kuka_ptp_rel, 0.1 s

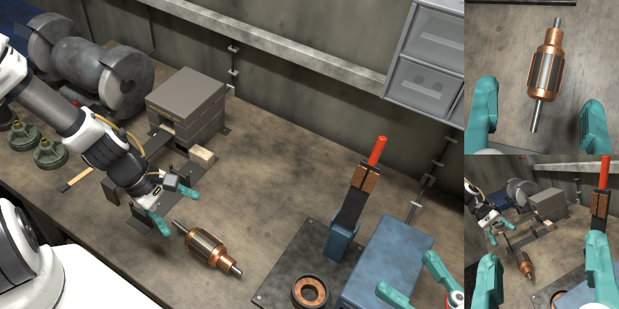R joints 69 37 25 124 -120 -83 -153, 370 -239 303, 41 91 -7, 91 -41 -3, 72. L joints 67 44 47 140 -152 -13 -157, 345 151 145, 22 -56 -80, -95 8 -32, 72. Torso joints 789. Camera 37 -188 813, 55 38 -75, 58 -82 0

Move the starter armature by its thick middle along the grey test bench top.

; hold
